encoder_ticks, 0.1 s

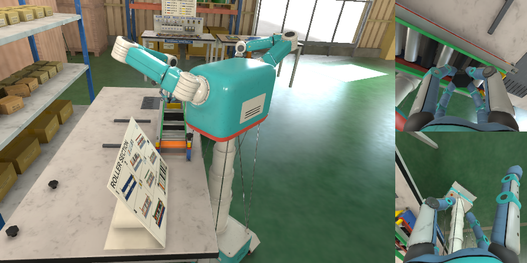R joints 53 117 -52 136 -72 75 43, 273 -422 1068, 1 1 -100, -99 12 -1, 32, tips 0 -23 123, 92 0 112, 0 23 123, -94 0 111. L joints 105 45 -93 117 -77 70 119, 358 94 1034, 1 0 -100, 87 49 1, 26, tips 0 20 122, 19 0 122, 0 -20 122, -21 0 122. Torso joints 496. Base. Camera -654 960 1586, 58 -65 -49, -72 -69 6
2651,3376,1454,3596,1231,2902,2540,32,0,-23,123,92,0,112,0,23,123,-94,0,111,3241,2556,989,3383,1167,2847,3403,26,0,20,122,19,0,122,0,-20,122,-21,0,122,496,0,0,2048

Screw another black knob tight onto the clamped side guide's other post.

2651,3376,1454,3596,1232,2902,2539,32,0,-22,123,96,0,108,0,23,123,-97,0,108,3254,2466,995,3293,1186,2852,3506,11,0,-4,107,-16,0,96,0,14,97,14,0,98,496,0,0,2048
